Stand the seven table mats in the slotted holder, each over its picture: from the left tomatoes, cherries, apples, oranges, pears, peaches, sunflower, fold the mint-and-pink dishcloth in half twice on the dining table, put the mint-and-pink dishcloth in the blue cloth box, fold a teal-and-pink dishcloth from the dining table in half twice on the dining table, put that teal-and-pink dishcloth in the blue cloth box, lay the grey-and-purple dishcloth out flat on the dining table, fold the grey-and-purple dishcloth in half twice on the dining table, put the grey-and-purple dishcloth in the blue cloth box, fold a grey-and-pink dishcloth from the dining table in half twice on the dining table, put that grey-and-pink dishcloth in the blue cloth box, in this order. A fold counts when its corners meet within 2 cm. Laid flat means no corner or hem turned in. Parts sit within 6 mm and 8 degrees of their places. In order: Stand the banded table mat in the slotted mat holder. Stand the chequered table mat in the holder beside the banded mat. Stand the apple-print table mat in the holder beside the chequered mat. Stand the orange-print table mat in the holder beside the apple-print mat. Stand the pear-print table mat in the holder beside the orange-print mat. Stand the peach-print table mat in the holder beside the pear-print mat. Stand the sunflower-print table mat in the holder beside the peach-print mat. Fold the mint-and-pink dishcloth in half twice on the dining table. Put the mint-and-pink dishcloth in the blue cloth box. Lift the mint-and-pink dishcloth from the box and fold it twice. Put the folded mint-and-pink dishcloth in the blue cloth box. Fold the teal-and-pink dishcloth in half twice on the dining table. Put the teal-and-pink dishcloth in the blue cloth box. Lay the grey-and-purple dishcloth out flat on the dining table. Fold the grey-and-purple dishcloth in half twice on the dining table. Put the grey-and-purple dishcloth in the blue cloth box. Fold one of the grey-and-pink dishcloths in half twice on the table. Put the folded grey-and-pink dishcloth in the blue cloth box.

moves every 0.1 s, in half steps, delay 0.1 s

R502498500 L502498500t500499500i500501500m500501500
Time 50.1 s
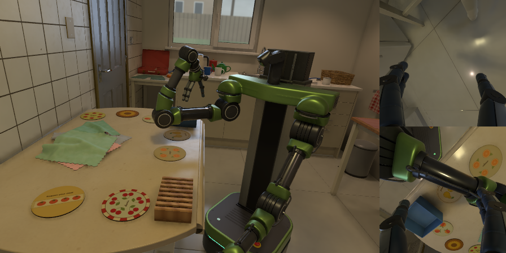C521 R512579566500600500432500427126t500425646i512574647m488574647e471603544 L531735380467588465560548564126t500575645i512426647m488426647e597664451

L503498506500502502500t500491500i500509500m500509500
L506496515498504504500t500488500i500512500m500512500
L514494532497508510500t500489500i500511500m500511500
L520488549494512517500t500489500i500511500m500511500
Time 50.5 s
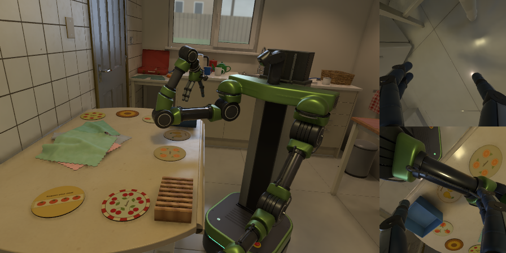C521 R512579566500600500432501427126t500425646i512574647m488574647e471603544 L531735382465587465560550562109t500564646i512438647m488438647e599667453

L530486570491516523500t500489500i500511500m500511500
L536482585489520527500t500489500i500511500m500511500
L539480595488524531500t500489500i500511500m500511500
L540478600488526531500t500489500i500511500m500511500
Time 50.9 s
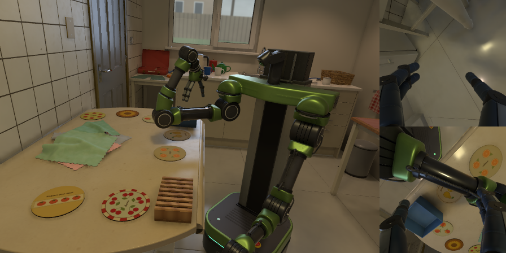C521 R512579566500600500432501427126t500425646i512574647m488574647e471603544 L536732395449579465558562553083t500551646i512450647m488450647e613681469

L540478600488526533500t500489500i500511500m500511500
L540480600488526533500t500489500i500511500m500511500
L540480600488526533500t500489500i500512500m500512500
L540480600488526533500t500488500i500512500m500512500
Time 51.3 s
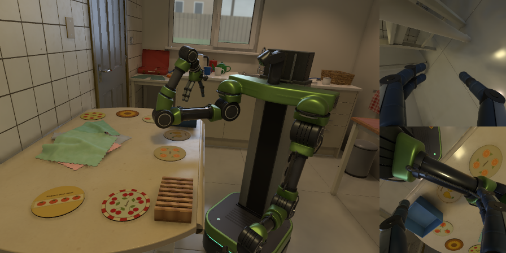C521 R512579566500600500432501427126t500425646i512574647m488574647e471603544 L543728412430565469553575539057t500538646i512463647m488463647e630689486

L541478598488524533500t500495499i500504499m500504499
L541480598488524533500t500483495i500513497m500513497
L539480597488524533500t500494499i500504499m500504499
L539480597488526533500t500485496i500512498m500512498
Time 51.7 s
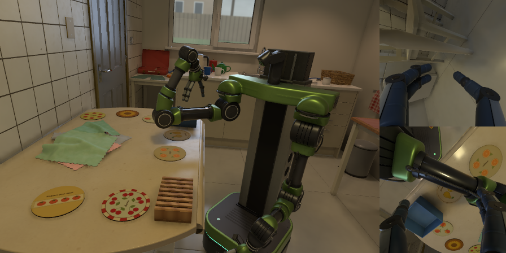C521 R512579566500600500432500427126t500425646i512574647m488574647e471603544 L549724429416548476542587527031t500523643i512475645m488475645e645690503

L539480597488526533500t500506502i500497501m500497501
L539480597488526533500
L539482597488524533500
L539482597488524531500
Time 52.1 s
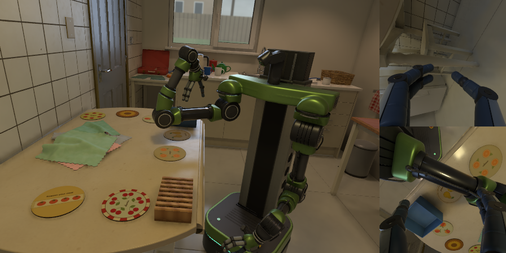C521 R512579566500600500432500427126t500425646i512574647m488574647e471603544 L556720448405528489526596514038t500528645i512473646m488473646e657686518

L539480597488524531500
L539480595488524533500
L535482591488524531500
L532484583488522529500
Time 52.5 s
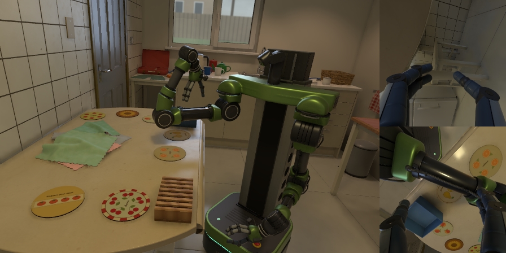C521 R512579566500600500432500427126t500425646i512574647m488574647e471603544 L562716465400510501510599504040t500529645i512472646m488472646e665680531

L526486566491518523500
L519490547494512517500
L511494528497508510500
hold
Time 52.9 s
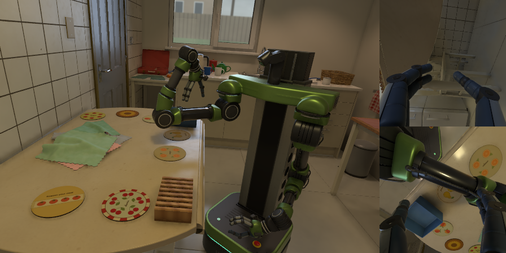C521 R512579566500600500432500427126t500425646i512574647m488574647e471603544 L565715472400501508501600500040t500529645i512472646m488472646e668677538

hold
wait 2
R504498500 L502496500
R504492500e500492500 L502492500e500492500
R504482500e500484500 L502482500e500482500
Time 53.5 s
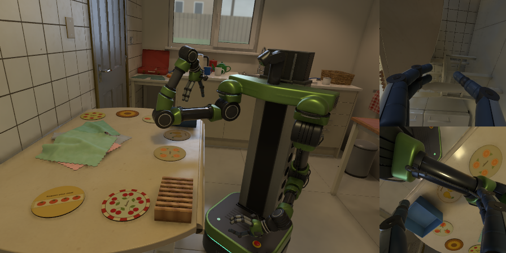C521 R512579566500600500432501427126t500425646i512574647m488574647e471603544 L565714473400500509500600500040t500529645i512472646m488472646e668677538

R502472500e500474500 L500474500e500472500
R502464500e500466500 L500464500e500464500
R502456500e500456500 L500456500e500456500
R502446500e500448500 L502446500e500450500
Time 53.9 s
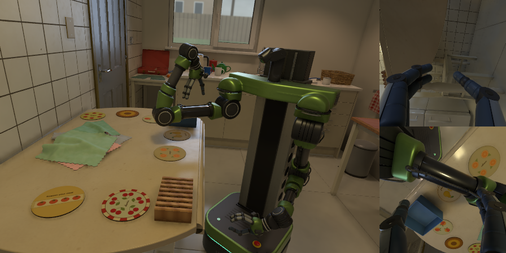C521 R512574566500600500432500427126t500425646i512574647m488574647e471598544 L565710473400500509500600500040t500529645i512472646m488472646e668671538

R504438500e500438500 L502438500e502446502
R504436500e500436500 L502436500e502446502
R504438500e500438500 L502438500e502446502
R502442500e500444500 L502444502e500446500
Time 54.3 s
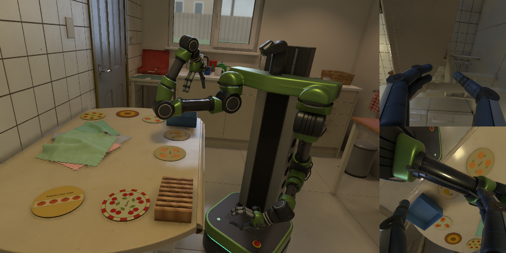C521 R512564566500600500432500427126t500425646i512574647m488574647e471587544 L565699473400500508500600500040t500529645i512472646m488472646e668662538

R502446500e500448500 L502446500e500446500
R502446500e500448500 L500448500e500446500
R502446500e500448500 L500446500e500446500
R502444500e500446500 L500444500e500446500
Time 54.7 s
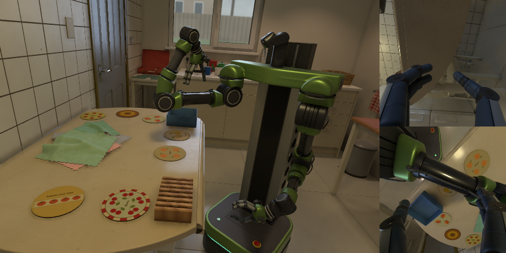C521 R512554566501600500432500427126t500425646i512574647m488574647e471578544 L565690473400500509500600500040t500529645i512472646m488472646e668652538

R504442500e500444500 L502442500e500446500
R504446502e500446500 L502446500e500446500
R504444500e500446500 L502446500e500446500
R502446500e500448500 L502448500e500446500
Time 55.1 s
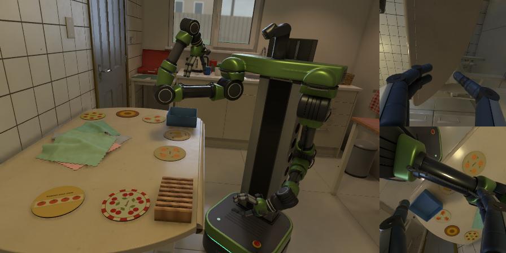C521 R512545566500600500432500427126t500425646i512574647m488574647e471568544 L565681473400500509500600500040t500529645i512472646m488472646e668643538

R502444500e500446500 L502444500e500446500
R502446500e500448500 L502446500e500446500
R504444500e500446500 L502444500e500446500
R504446500e500448500 L502446500e500446500
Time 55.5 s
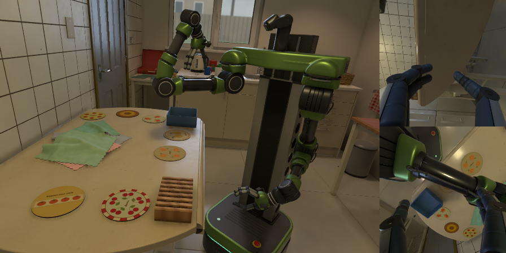C521 R512536566500600500432500427126t500425646i512574647m488574647e471559544 L565671473400500509500600500040t500529645i512472646m488472646e668634538

R504444500e500446500 L502444500e500446500
R502448500e500450500 L502448500e500446500
R502446500e500448500 L502446500e500446500
R502446500e500448500 L502446500e500446498
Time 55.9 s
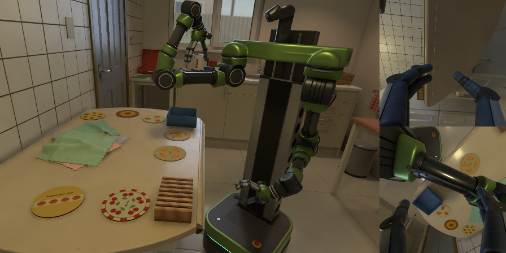C521 R512525566500600500432500427126t500425646i512574647m488574647e471550544 L565661473400500509500600500040t500529645i512472646m488472646e668624538

R504446500e500446500 L500446500e500446498
R504444500e500444500 L502444500e500446498
R504446500e500446500 L502446500e500446500
R504442500e500444500 L502444500e500446500
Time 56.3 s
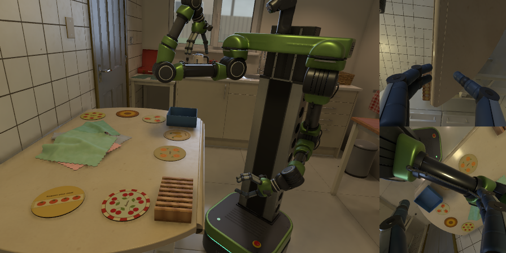C521 R512516566500600500432500427126t500425646i512574647m488574647e471540544 L565652473400500509500600500040t500529645i512472646m488472646e668615538

R504444500e500446500 L502446500e500446500
R504444500e500446500 L502444500e500446500
R502446500e500448500 L502446500e500446500
R502446500e500448500 L502446500e500446500
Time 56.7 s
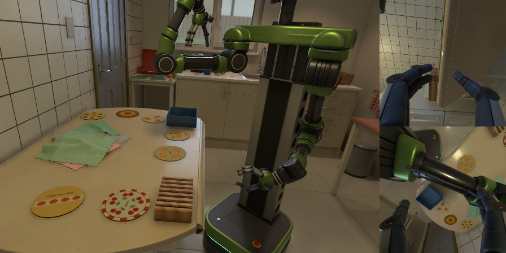C521 R512508566500600500432500427126t500425646i512574647m488574647e471531544 L565643473400500509500600500040t500529645i512472646m488472646e668606538

R502450500e500452500 L502450500e500448498
R504456500e500458500 L502456500e500450498
R504466500e500468500 L502466500e498458498
R504476500 L502476500e500470498
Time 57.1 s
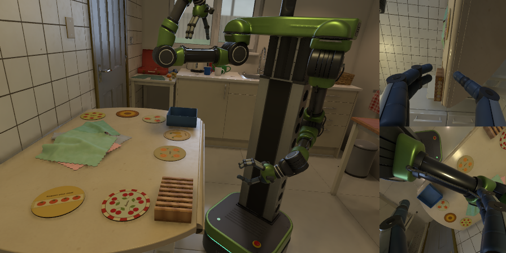C521 R512500566500600500432500427126t500425646i512574647m488574647e471523544 L565635473400500509500600500040t500529645i512472646m488472646e668597538

R504486500 L502486500
hold
hold
hold
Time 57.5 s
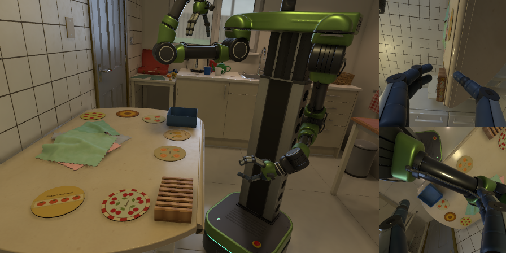C521 R512498566500600500432500427126t500425646i512574647m488574647e471522544 L565633473400500509500600500040t500529645i512472646m488472646e667595538

hold
B504495503
B512485511
B523473521
B531464527
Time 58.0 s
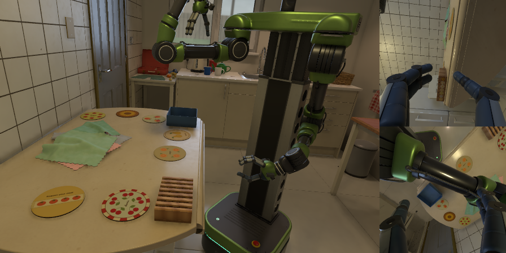C521 R507497564500600500434500425126t500425646i512574647m488574647e464522540 L562633472400500506500600500040t500529645i512472646m488472646e661595540

B535459529
B533461528
B526470523
R514494502 B515482514
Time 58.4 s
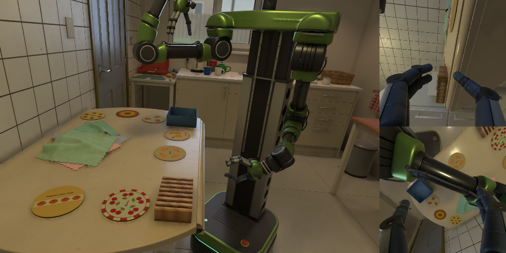C521 R482498556501600500440501420126t500425646i512574647m488574647e445522528 L546633469400501498501600500040t500529645i512472646m488472646e641595544

hold
hold
hold
hold
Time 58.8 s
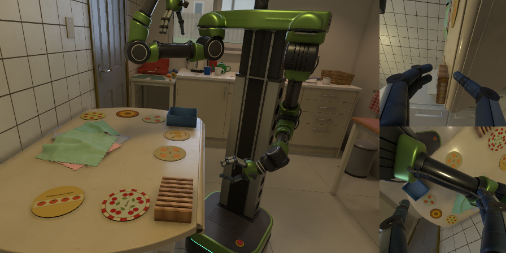C521 R482497555500600500441500419126t500425646i512574647m488574647e443521527 L546633468400500497500600500040t500529645i512472646m488472646e639595545

hold
hold
hold
hold
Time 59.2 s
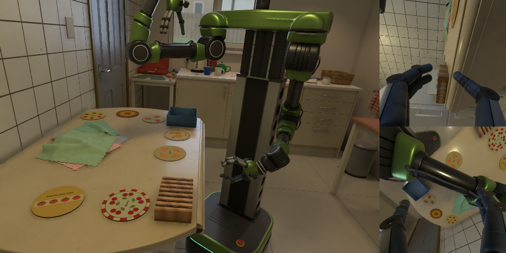C521 R480498554501600500441501419126t500425646i512574647m488574647e443522527 L545633468400501497501600500040t500529645i512472646m488472646e639595545

hold
hold
hold
hold
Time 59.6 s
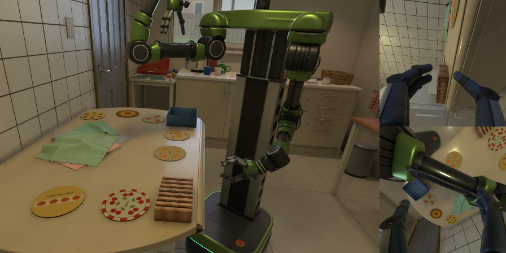C521 R481497555500600500441500419126t500425646i512574647m488574647e443522527 L545633468400500497500600500040t500529645i512472646m488472646e639595545

R508500501498502498500t500507500i500493500m500493500
R514500502498506496500t500512500i500488500m500488500
R519502496497512488500t500511500i500489500m500489500
R520506488496520481500t500511499i500490499m500490499
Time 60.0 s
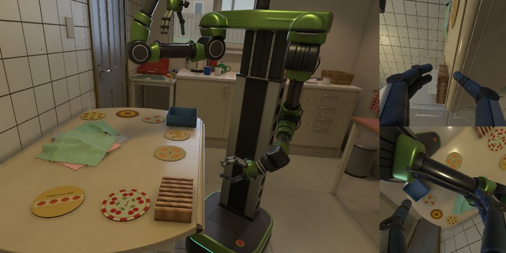C521 R482498555502600500439501421113t500434646i512564647m488564647e443522528 L545633468400500497500600500040t500529645i512472646m488472646e639595545

R519512480495526475500t500511500i500489500m500489500
R519516474493530473500t500511500i500489500m500489500
R516518468489530471500t500512500i500488500m500488500
R515520463487532470500t500511500i500489500m500489500
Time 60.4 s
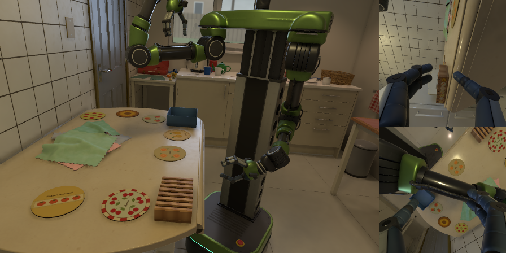C521 R485500551516599495429508430088t500447646i512552647m488552647e442530533 L545633468400500497500600500040t500529645i512472646m488472646e639595545

R511522461487532470500t500511500i500489500m500489500
R507524459487534472500t500511500i500488500m500488500
R502526454485534474500t500512500i500488500m500488500
R498526451485534474500t500512500i500488500m500488500
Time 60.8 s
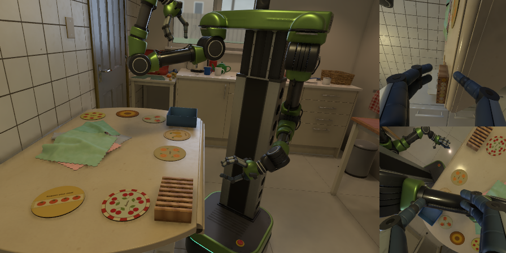C521 R486504543530594484419517444061t500461646i512538647m488538647e442540539 L545633468400500497500600500040t500529645i512472646m488472646e639595545

R494530449485534476500t500512500i500488500m500488500
R488532448483536476500t500502500i500499500m500499500
R485536444483536478500t500510497i500492498m500492498
R479538443483536478500t500504500i500496500m500496500
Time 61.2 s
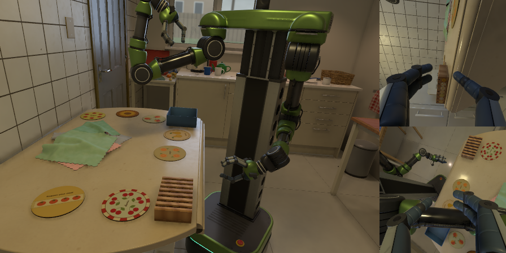C521 R485509534539586468412525460041t500471646i512528647m488528647e445552544 L545633468400500497500600500040t500529645i512472646m488472646e639595545

R475542441482536480500t500505500i500495500m500495500
R469546438482538482500t500501500
R464550433482538484500t500515495i500488497m500488497
R460554431482538484500t500501500i500498500m500498500
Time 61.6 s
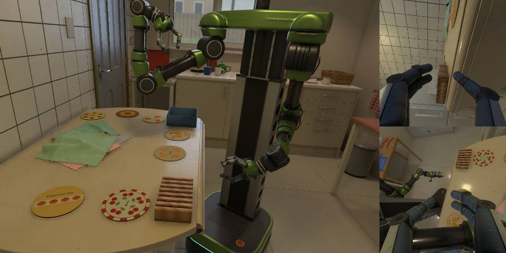C521 R480516523540577451409533477029t500477645i512523647m488523647e451566549 L545633468400500497500600500040t500529645i512472646m488472646e639595545

R455560424482538486500t500507498i500494498m500494498
R451566420481540488500t500493502i500504501m500504501
R448570417483538490500t500495502
R448572417487536492500
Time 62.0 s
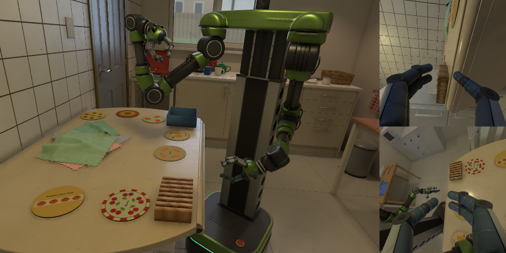C521 R471527509534568435409540494021t500481644i512519645m488519645e462579551 L545633468400500497500600500040t500529645i512472646m488472646e639595545

R446574417491532495500i500502501m500502501
R446576417492530499500
R443578419494528501500
R443580423497526506500
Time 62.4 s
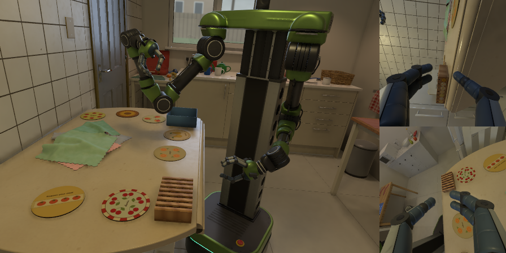C521 R461540495523563426410543509027t500477646i512522647m488522647e473588549 L545633468400500497500600500040t500529645i512472646m488472646e639595545

R442580427501522508500
R440580428503520512500
R440582428505516513500
R438582428506516515500
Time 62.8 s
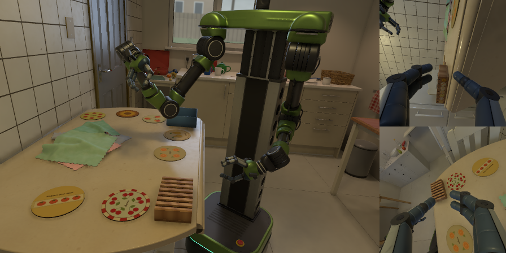C521 R449554482511564424410539520028t500477646i512522647m488522647e479592547 L545633468400500497500600500040t500529645i512472646m488472646e639595545

R440584428508514517500
R440582428508514517500
R440582428508512517500
R442582428508512517500
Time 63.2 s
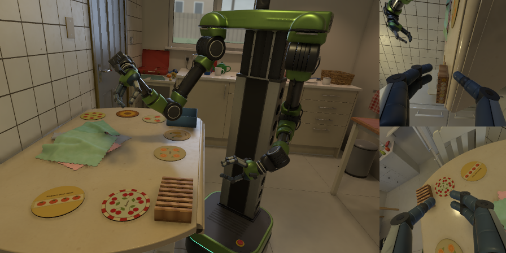C521 R438569470499568427409531529028t500477646i512522647m488522647e482593544 L545633468400500497500600500040t500529645i512472646m488472646e639595545

R442584427510514519500
R442584427508516519500
R442584427508516519500
R442584427508516519500
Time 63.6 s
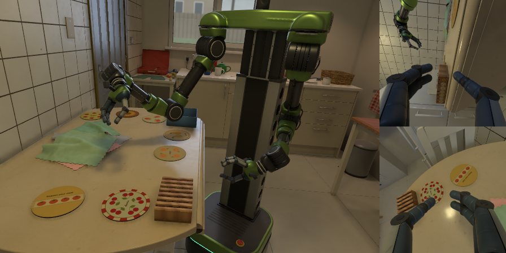C521 R427584458487571431410520538028t500477646i512522647m488522647e483592540 L545633468400500497500600500040t500529645i512472646m488472646e639595545

R442584427508516521500
R444584427507516523500
R442584428507516525500
R442584428507516525500
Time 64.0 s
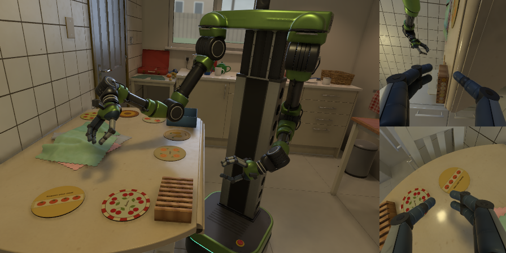C521 R415601444470572437412505548028t500477646i512522647m488522647e483590535 L545633468400500497500600500040t500529645i512472646m488472646e639595545

R442584428507516525500
R444584431507518525500
R449578435507516525500
R457570442507514523500
